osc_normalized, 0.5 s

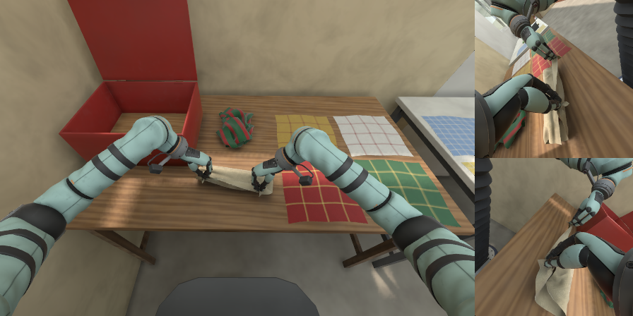R 417 -71 885, -16 3 -99, 18 98 0, 0, tips 14 37 105, 17 47 105, 4 41 106. L 453 108 895, -8 -1 -100, -14 99 0, 0, tips 12 -41 103, 17 -47 105, 4 -41 106. Base. Head 0 46. Camera 121 0 1397, 63 0 -78, 0 -100 0

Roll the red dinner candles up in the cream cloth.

[0.205, -0.049, 0.055, 0.017, 0.072, 0.002, 0.99, 0.000, 0.000, 0.000, 0.000, 0.000, 0.000, 0.000, 0.000, 0.000, 0.222, -0.040, 0.040, 0.031, -0.108, 0.226, 1.00, 0.000, 0.000, 0.000, 0.000, 0.000, 0.000, 0.000, 0.000, 0.000, 0.000, 0.000, 0.000, 0.000, 0.000]
